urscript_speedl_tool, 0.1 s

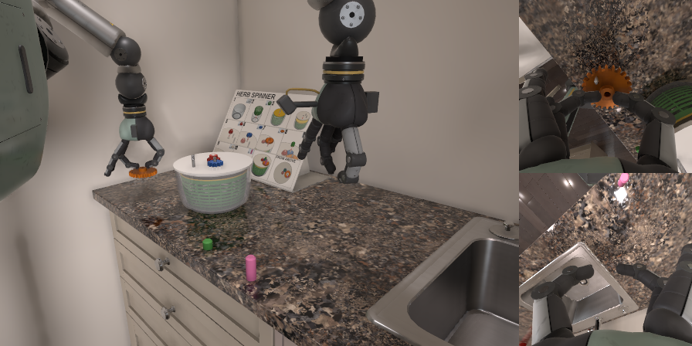R 118 186 545, -2 100 0, -22 -1 98, 30, tips 0 -25 129, 23 103 129, 0 22 131, -23 102 130. L -340 296 981, -1 100 1, 98 0 18, 14, tips 0 19 129, 23 -87 141, 0 -13 131, -23 -87 141. Base. Camera 386, -1 31 95, 100 2 0

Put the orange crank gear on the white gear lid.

speedl(in_tool([-0.003, -0.001, 0.002, 0.00, 0.00, 0.00]), a=5) # right
rq_move(193) # right
set_thumb([0.000, 0.000, 0.000]) # right
set_index([0.000, 0.000, 0.000]) # right
set_middle([0.000, 0.000, 0.000]) # right
set_ring([0.000, 0.000, 0.000]) # right
speedl(in_tool([-0.135, 0.149, -0.179, -0.03, -0.02, -0.42]), a=5) # left
rq_move(254) # left
set_thumb([0.000, 0.000, 0.000]) # left
set_index([0.000, 0.016, 0.004]) # left
set_middle([0.000, 0.000, 0.000]) # left
set_ring([0.000, 0.014, 0.007]) # left
set_base([0.000, 0.000, 0.00])
